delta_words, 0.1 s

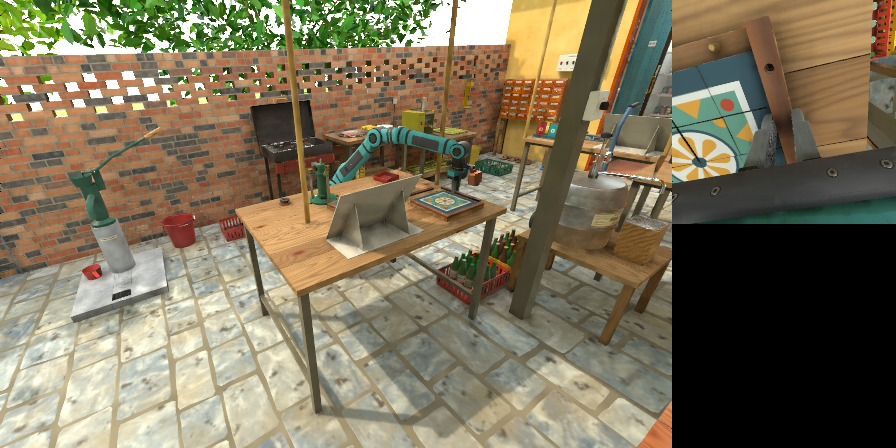R 638 643 1627, 0 100 0, 86 0 51, 19. Base. Camera 697, -2 45 89, 100 5 0

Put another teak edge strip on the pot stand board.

R down 7 tipaway 0 close 9 B500500500
